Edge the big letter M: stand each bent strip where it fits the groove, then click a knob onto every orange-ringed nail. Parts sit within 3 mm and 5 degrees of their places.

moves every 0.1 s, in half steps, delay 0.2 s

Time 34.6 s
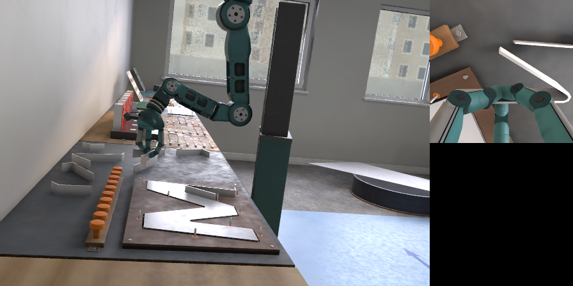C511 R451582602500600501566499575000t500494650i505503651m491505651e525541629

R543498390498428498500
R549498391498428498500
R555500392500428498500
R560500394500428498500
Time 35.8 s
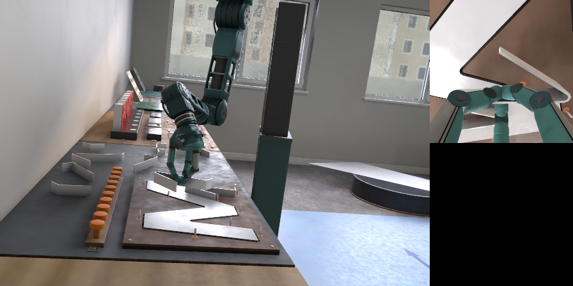C511 R488582536498600501422498562000t500494650i505503651m491505651e502539605

R586500433500438500500
R573508451498450500500
R552516465498464498500
R528520482500480498500
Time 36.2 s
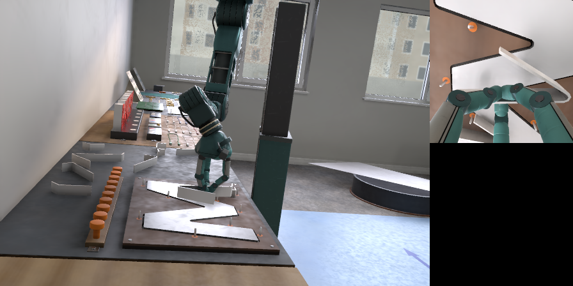C511 R507583519497600500402497517000t500494650i505503651m491505651e504532587

R509518493
R500512500
R500504500498500500500
hold
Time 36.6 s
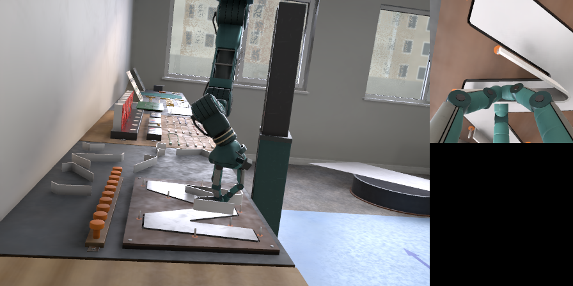C511 R515587514498600500400498500000t500494650i505503651m491505651e506529580

hold
R498500502
R498504502
R498512500
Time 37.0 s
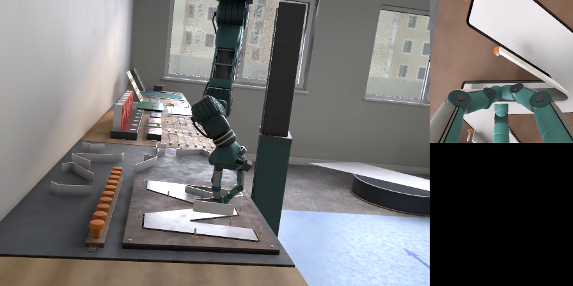C511 R515587514498600499400498500000t500494650i505503651m491505651e506529581

R500522500
R500526500
R500526500
R500518500
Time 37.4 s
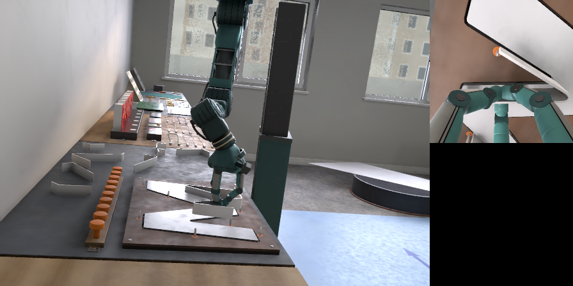C511 R515590514498600499400498500000t500494650i505503651m491505651e506529581

R500510500
R496506500
R492502499
R492502497
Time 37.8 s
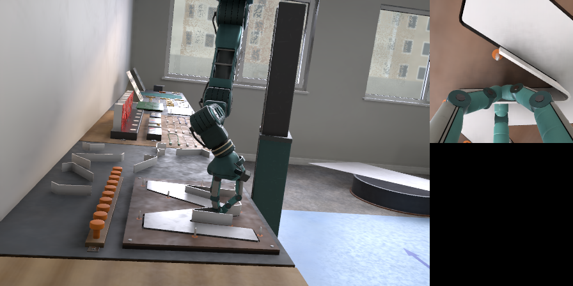C511 R515594514498600499400498500000t500494650i505503651m491505651e506529580

R496504499
R498504500
R498504500
R500506500
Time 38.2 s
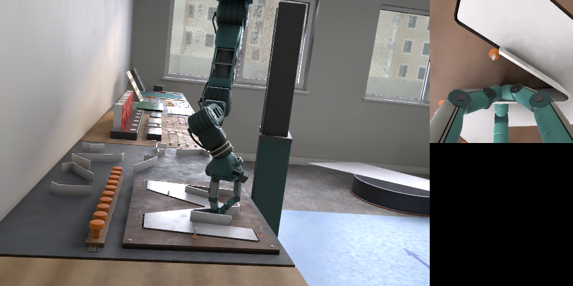C511 R514595514498600499400498500000t500494651i505503651m491505651e505528580

R502506500
hold
hold
R500500502
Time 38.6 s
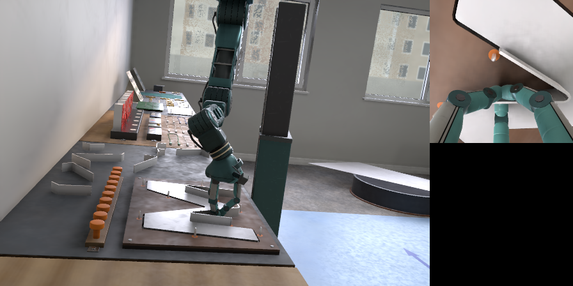C511 R514596514498600499400498500000t500494650i505503651m491505651e505528580

hold
Rt500525483i469482471m531482473
R500500500t500509495i488493492m512493493
Rt500499500i501500500m500500501
Rt500499500m499500500
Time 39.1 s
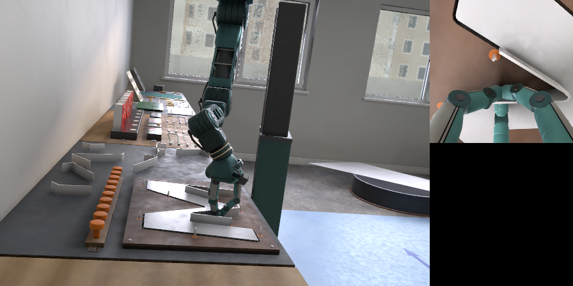C511 R514596514498600499400498500000t500494651i506503651m491505651e505528580

Rt500499499i501501499m499500499
Rt500498499i501501499m499500499
Rt500495500i505503500m497502499
Rt500493501i506503501m495503500
Rt500494502i506503501m495503501
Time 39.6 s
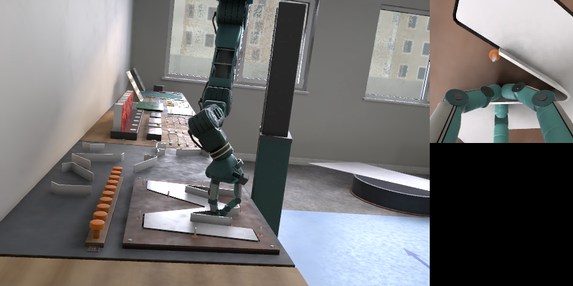C511 R514596514498600499400498500004t500491651i508504651m488507652e505528580

Rm498501501
Rt500498501m501499501
hold
hold
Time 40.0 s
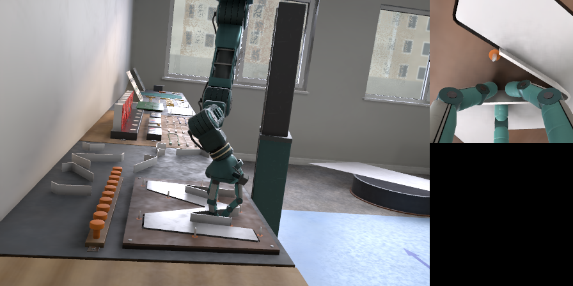C511 R514596514498600499400498500017t500484652i514508652m484509652e505528580

R500492500
R500482500
R500474500
R500474500
R500482500
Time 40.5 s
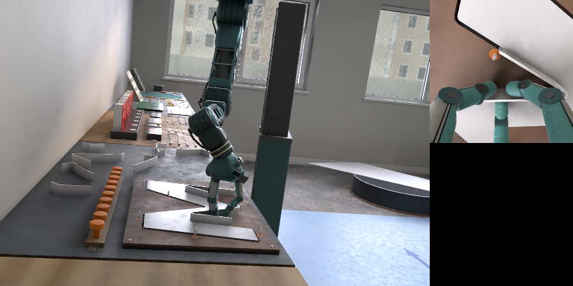C511 R514594514498600499400498500016t500483653i514508652m485508652e505529580

hold
hold
hold
R500488500t500495500i505503500m495503500
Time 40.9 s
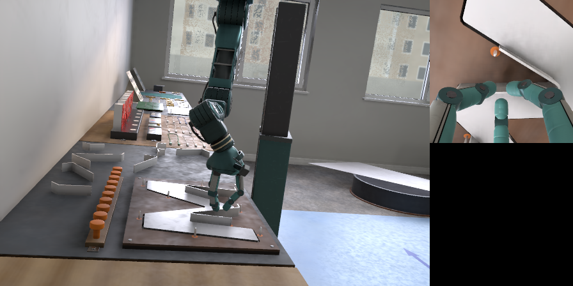C511 R514591514498600499400498500016t500483653i514508652m486508652e505529580

R498474500t500490500i508505500m492505500
R487464506494496503500
R472460516487494508500
R452472532477490513500
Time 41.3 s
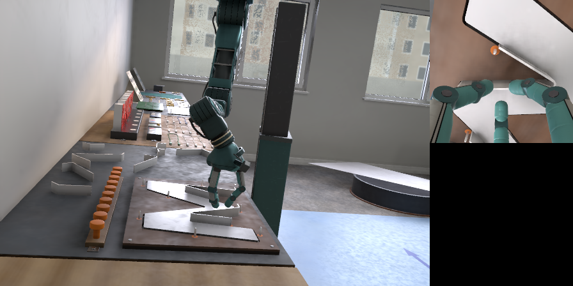C511 R513587514498600498400498499029t500477653i519511652m481511652e505529581

R433488548470486520500
R420496568469484526500
R413496583469482530500
R417494593476482531500
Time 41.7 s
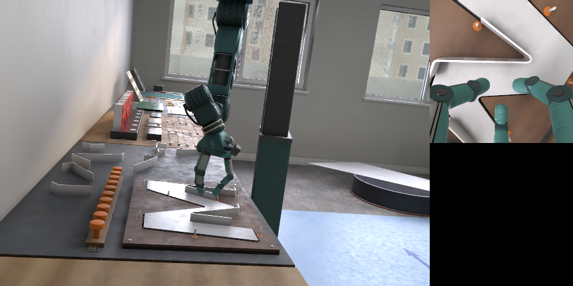C511 R501582521487597479401485492035t500473653i522513652m478513652e505535593

R419494599482484532500
R424494602490486533500
R428494604496488533500
R428494606500490530500
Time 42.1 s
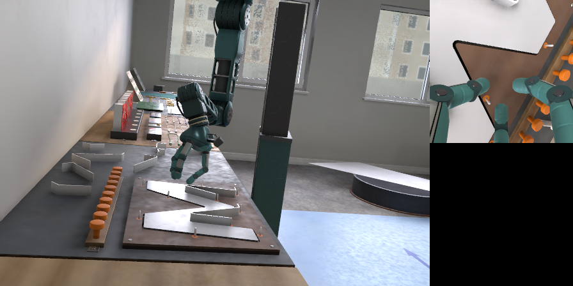C511 R483580541470587460409462485035t500473653i522513652m477513652e508541617

R428494604504494530500
R426494602509496527500
R421496598513498527500
R417496595515500524500
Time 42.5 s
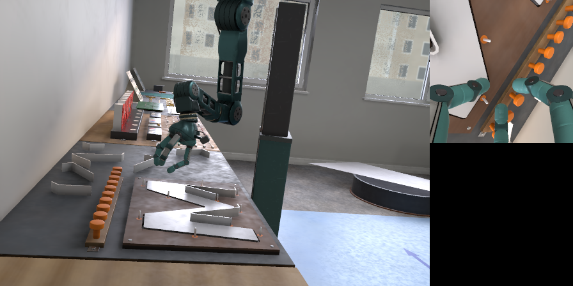C511 R467578564455579458420443478035t500473653i522513652m477513652e517541634

R412496589515502524500
R406496586519500522500
R401498583520500518500
R399498579522498515500
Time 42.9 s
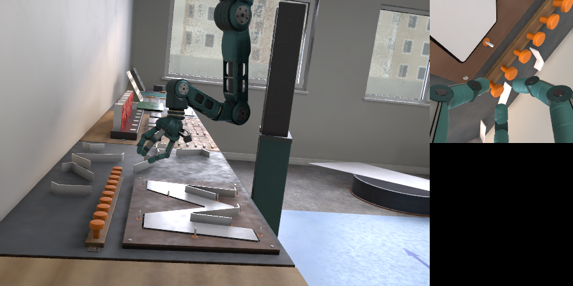C511 R449577584443574465431433471035t500473653i522513652m477513652e524541635

R395498577524494513500
R395500577525492507500
R393502580527490503500
R395506583528488497500
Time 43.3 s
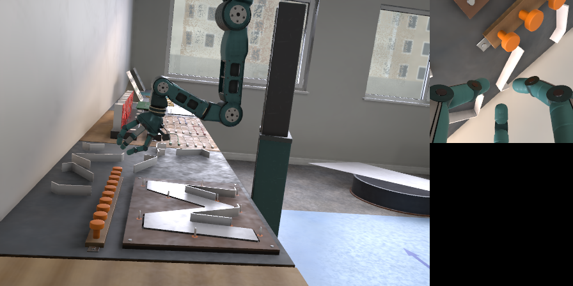C511 R428576602437573474440432458035t500473653i522513652m477513652e517542627

R400510587529486488500
R407512592528484480500
R415514595525482473500
R433512591520482467500
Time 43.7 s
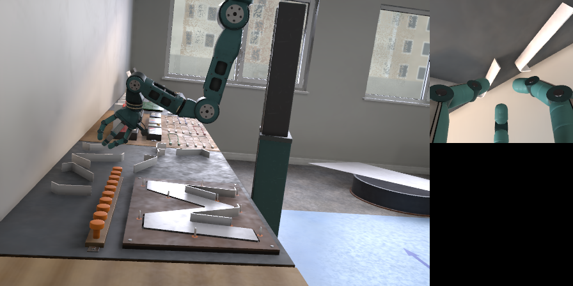C511 R410578618441579481442443442035t500473653i522513652m477513652e497541624

R450510583518484466500
R469508562513488472500
R483510540507492479500
R494526519
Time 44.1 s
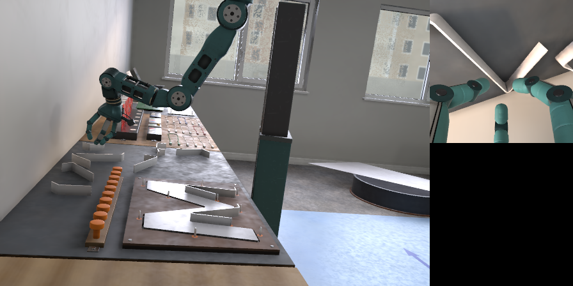C511 R395582639466593488441469426035t500473653i522513652m477513652e472533628

R499540506
R500542500500500500500
R500532500
R500516500
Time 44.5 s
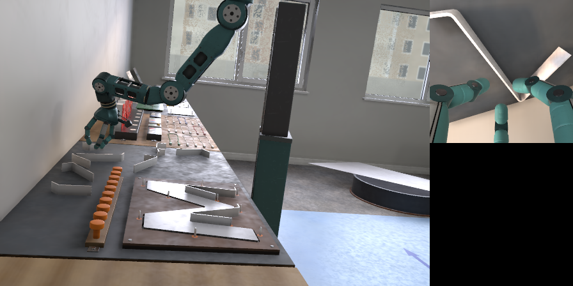C511 R394587643472596489441474424035t500473653i522513652m477513652e465529630

R500506500
hold
hold
R502506502t500503500i498499500m502499500
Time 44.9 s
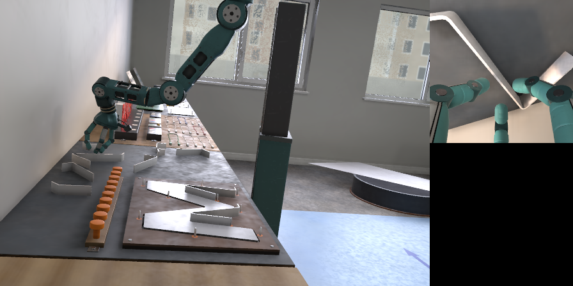C511 R394591643473596489441474424035t500473653i522513652m477513652e465529630

R502516502502500500500t500506500i496498500m504497500
R502524502
R500524500t500506500i496498500m504497500
R500520500t500505500i496498500m505497500
R500512500t500505500i496498500
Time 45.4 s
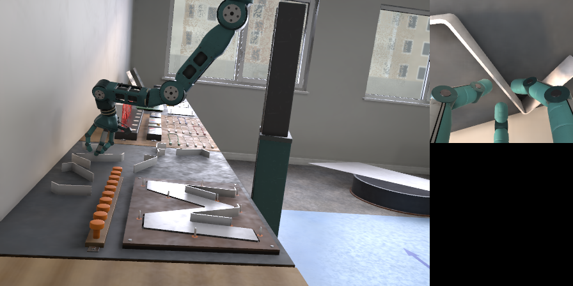C511 R394594643473596490441475423028t500478653i520511652m480511653e465529630

R500506500t500505500i496498500m505497500
Rt500505500i496498500m505497500
Rt500505500i496498500m505497500
Rt500506500i496497500m505497500
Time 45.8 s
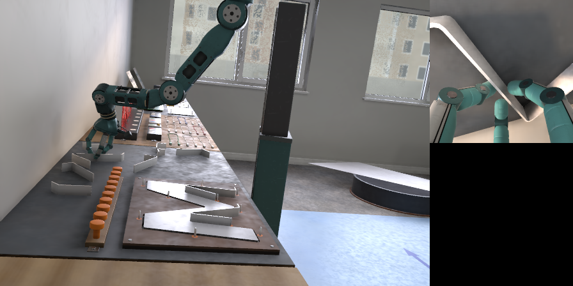C511 R394597643473596490441475424017t500484653i515509652m485508653e465528630

Rt500506500i496497500m505497500
Rt500506500i495497500m505497500
Rt500501499i499500499m505497499
Rt500514491i482490488m517490488
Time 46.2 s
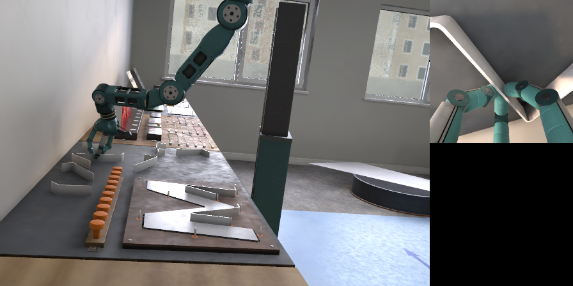C511 R394597643473596490441475424005t500491653i511507653m491505653e465528630

Rt500526481i468481472m531482471
Rt500534472i460477458m539478456
Ri461477459
Rt500532474i461478460m537478458
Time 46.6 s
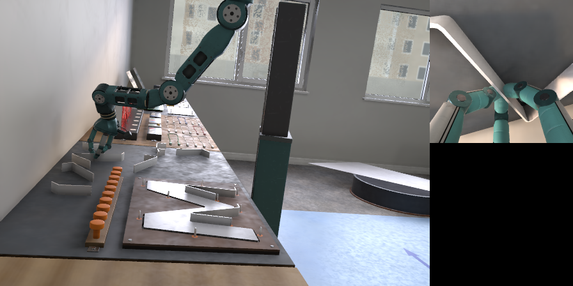C511 R394597643473596490441475424000t500494652i509505652m494503652e465528630

Ri462478461
hold
R500498500
R500492500
R500482500
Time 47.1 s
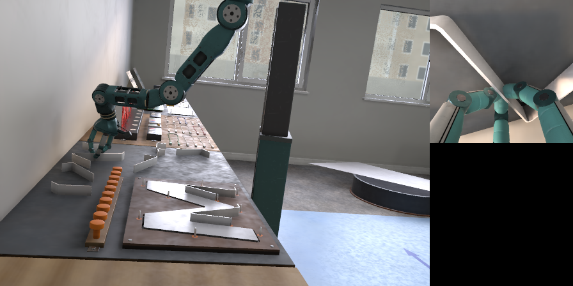C511 R394597643473596490441475424000t500495651i509505651m495503651e465528630

R500466500
R500454500
R500448500
R500448500
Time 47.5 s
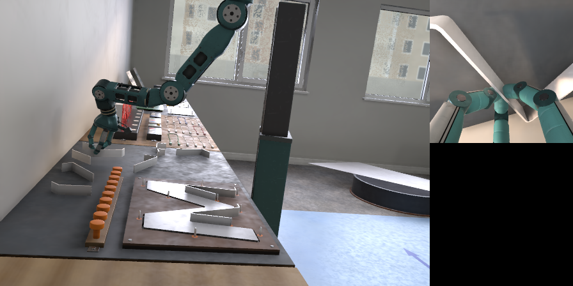C511 R394592643473596490441475424000t500495651i509505651m495503651e465529630

R500460500
R500476500
R500488500
hold
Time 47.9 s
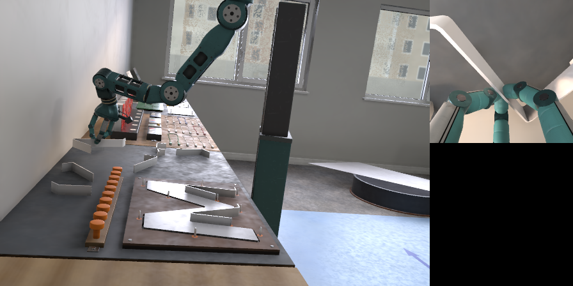C511 R394583643473596490441475424000t500495651i509505651m495503651e465529630

hold
hold
R505500491500494500500
R516500480500484500500
R531500460500468500500
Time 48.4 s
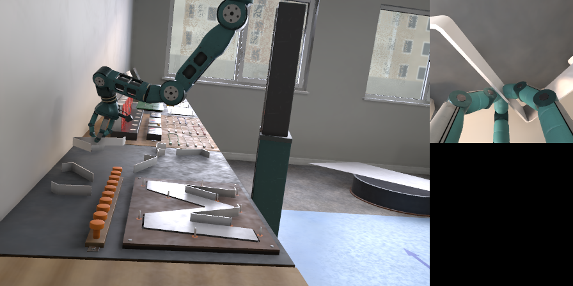C511 R394582643473596490441475424000t500495651i509505651m495503651e465529630

R543500442500454500500
R555500427500442500500
R564502416498432500500
R567502409498428500500
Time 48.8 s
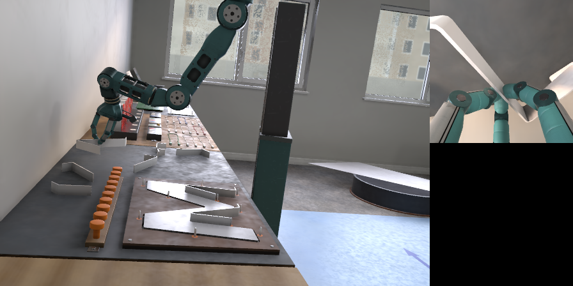C511 R400582635476596484459475412000t500495651i509505651m495503651e472533627

R567500409500428500500
R567500409500428500500
R567502409498428500500
R567502407498428500500
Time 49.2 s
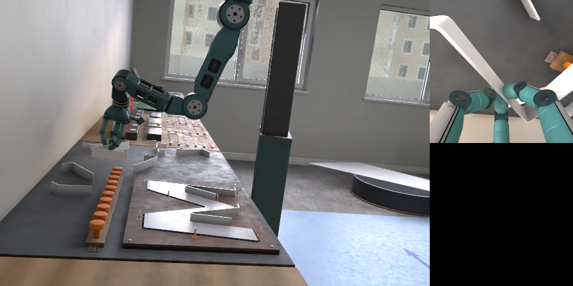C511 R415582616487596474508475403000t500495651i509505651m495503651e487538622

R567500407498428500500
R567500407498428498500
R567500407498428498500
R565500407498426500500
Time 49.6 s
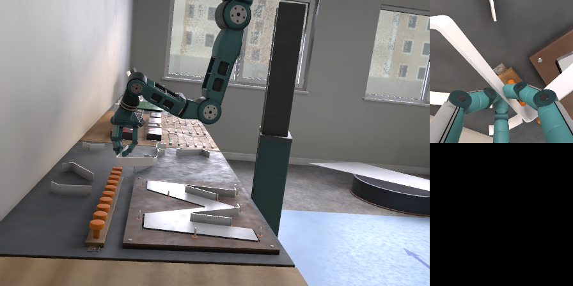C511 R430582595502596471557475421000t500495651i509505651m495503651e498541621

R567500407498428500500
R567502405500428498500
R567500405500428498500
R567500405498428498500
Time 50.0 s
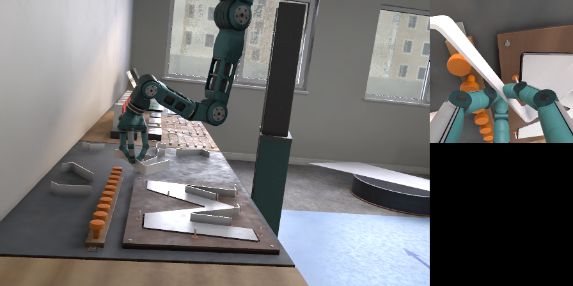C511 R445582575517596476589475462000t500495651i509505651m495503651e502541619

R567500405498428498500
R569500403498428498500
R569500403498428498500
R567500405498428498500
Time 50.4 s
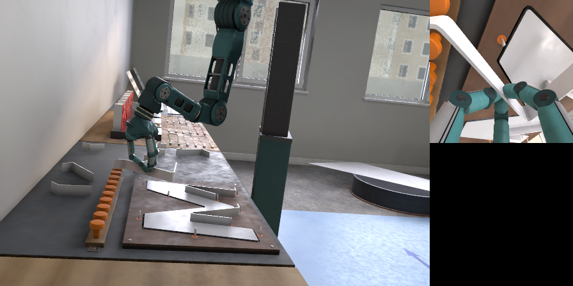C511 R460582555527596489596474514000t500495651i509505651m495503651e501541614

R567500405500430498500
R565500409500434498500
R558500416498438498500
R545508436498452498500
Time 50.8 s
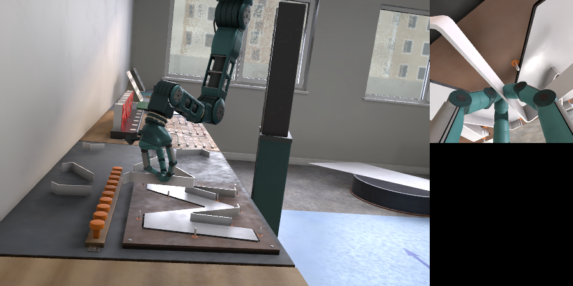C511 R475583536530595505574474561000t500495651i509505651m495503651e499538601

R531516456498468500500
R515518478498484500500
R505516491
R500510498500500498500
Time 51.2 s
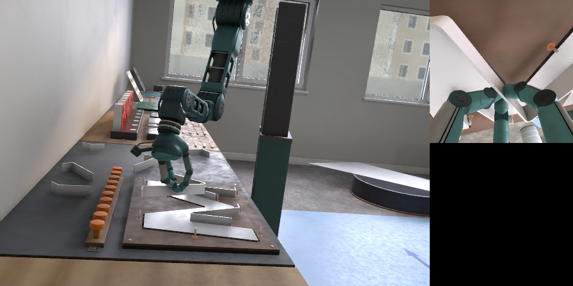C511 R485585521526595515547474584000t500495651i509505651m495503651e499533590

R500502500500500500500
hold
hold
R498502502
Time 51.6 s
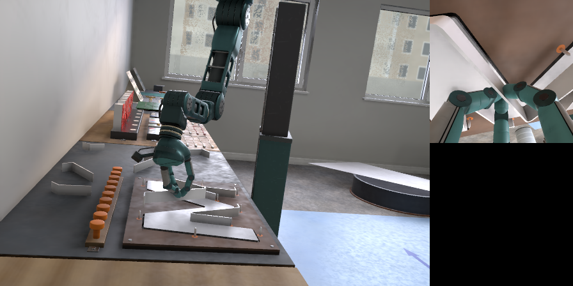C511 R486587520526595516545474586000t500495651i509505651m495503651e499533589

R498504500
R500512500
R500520500
R500526500
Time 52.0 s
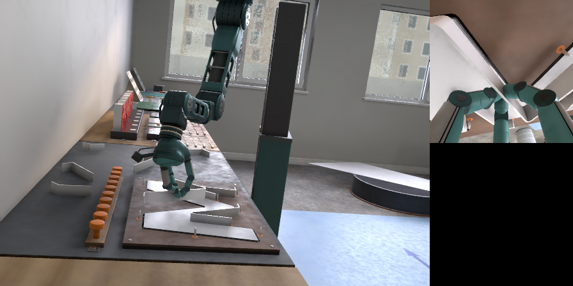C511 R486587520526595516545474586000t500495651i509505651m495503651e499533589

R500526500
R500520500
R500512500
R504506501
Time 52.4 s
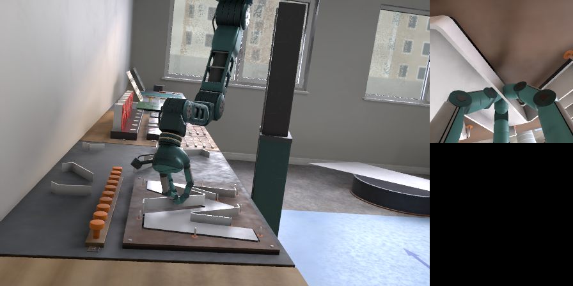C511 R486592520526595516545474585000t500495651i509505651m495503651e499533589

R506502501
hold
R502502500
R500504500
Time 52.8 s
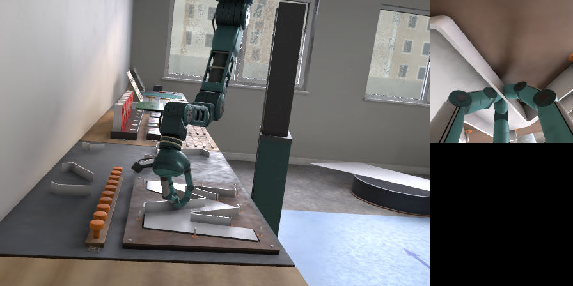C511 R486594520526595516545474586000t500495651i509505651m495503651e499533589

R500506500
R498506500
R498504500
R498502500
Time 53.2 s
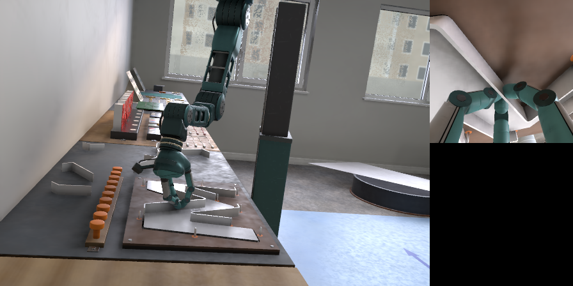C511 R486595520526595516545474586000t500495651i509505651m495503651e499533589

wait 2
Rt500525482i469482473m531482471
Rt500509495i488493493m512493492
Rt500499500i500500501m499500500
Rt500499500i501500500
Rt500499499i501500499m499501499
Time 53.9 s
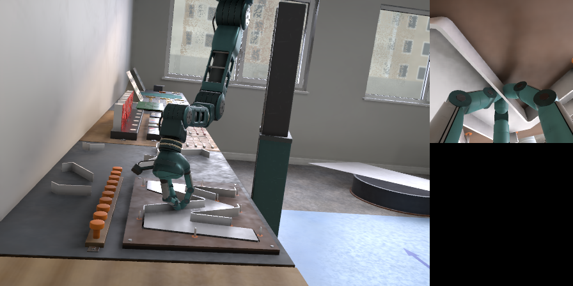C511 R486596520526595516545474586000t500494651i510506652m494503652e499533589

Rt500498499i501501499m499501499
Rt500494500i504502500m494503500
Rt500490501i507504500m492504501
Ri505503500m493504501
Rt500492502i502501501
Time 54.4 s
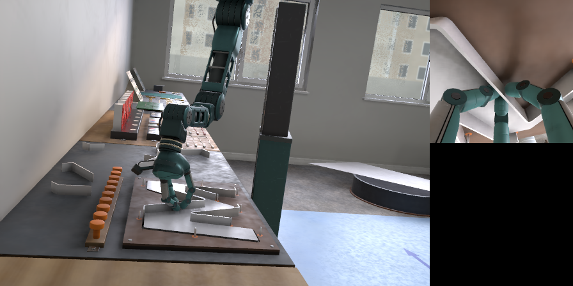C511 R486596520526595516545474586009t500489651i513508652m490506651e499533589

Rt500493502i499499501
R500502500
Rt500494502
Rt500494503
hold
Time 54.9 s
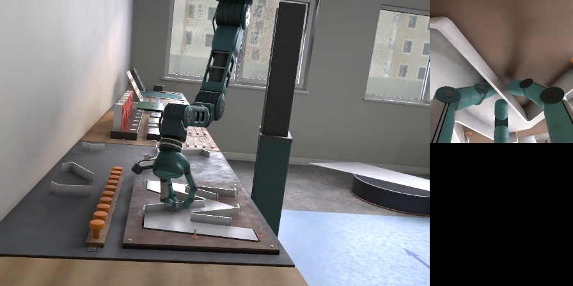C511 R486595520525595516545474586018t500483651i516509653m484509652e499533589

R500500500t500489503i503502500m497502500
R500490500t500483503i507504500m493504500
R500476500t500483502
R497458504500502498500t500488501
R490448517498506498500t500502499
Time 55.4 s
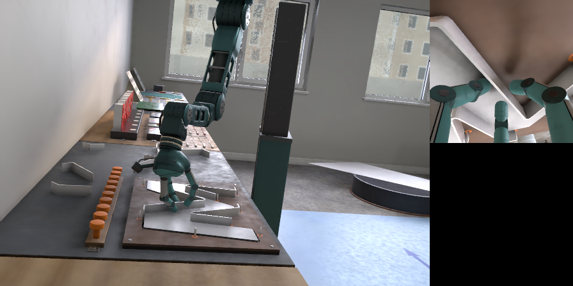C511 R486594521525595516545474586032t500471654i519511653m481511652e499533589

R475460541498514500500t500507499
R459480563498524500500t500508499
R442492588496532500500
R432498605496538500500
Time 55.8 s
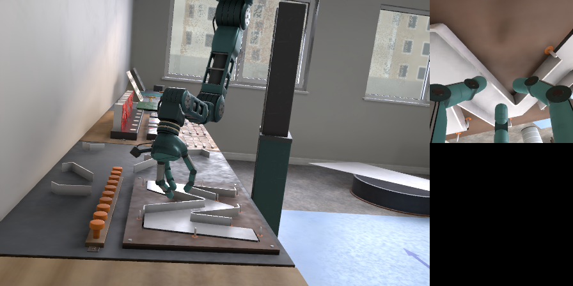C511 R482585526527596512551475582037t500470653i522513653m478513652e499535593

R427502614496542500500
R428502616496544502500
R428500616496544502500
R427500614496542502500
